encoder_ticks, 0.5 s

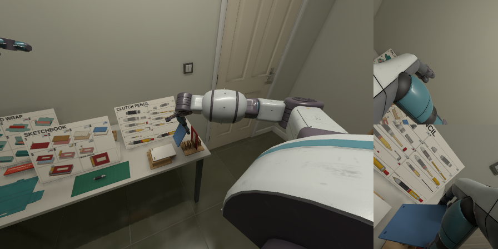R joints 48 72 -51 114 36 -80 56, 602 -496 220, -9 -25 -96, 94 -34 0, 68, tips 22 -4 153, 21 114 155, 9 56 79. L joints 63 13 -18 118 26 -89 98, 717 18 691, 47 -83 -30, -86 -51 4, 119, tips 21 14 152, 30 -130 154, 6 -130 154. Torso joints 568. Base. Head -42 38. Camera 92 -58 760, 58 -52 -62, -67 -74 0
2597,2870,1468,3345,2452,1138,2681,68,22,-4,153,21,114,155,9,56,79,2761,2201,1842,3393,2344,1035,3168,119,21,14,152,30,-130,154,6,-130,154,568,0,0,2048,1569,2485

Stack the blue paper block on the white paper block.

2512,2901,1506,3327,2540,1382,2790,53,23,27,155,24,83,154,9,56,79,2761,2201,1842,3393,2344,1035,3168,119,21,13,152,30,-130,154,6,-130,154,568,0,0,2048,1569,2485
